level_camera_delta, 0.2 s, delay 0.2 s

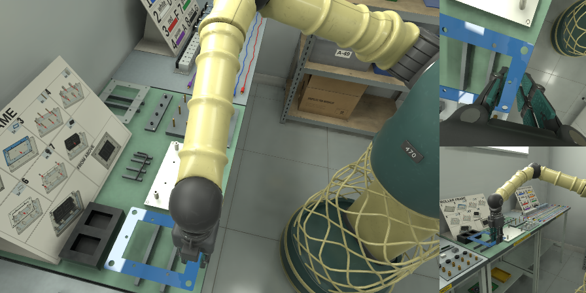R -12 640 213, 0 100 0, 98 0 -21, 28. Base. Camera 1568, 5 77 63, 100 -6 0

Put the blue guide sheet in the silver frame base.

R498482544500474501490 B500500500
